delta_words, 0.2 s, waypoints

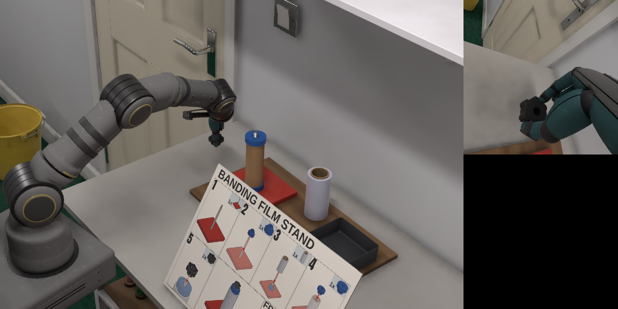R -20 1088 1661, 0 100 0, 6 0 100, 16, tips 13 20 104, 13 58 105, 5 38 53. Camera 2050, 1 57 82, 100 -2 0

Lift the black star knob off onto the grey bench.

R left 12 down 63 away 12 cw 3 close 15t502520494i503481494m500500500
